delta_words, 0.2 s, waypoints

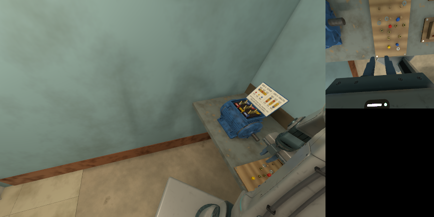R 478 579 241, 1 100 0, 24 0 -97, 25. Base. Camera 749, 0 73 69, 100 0 0

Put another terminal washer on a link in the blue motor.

R left 1 down 34 near 44 tipaway 0 B500500500
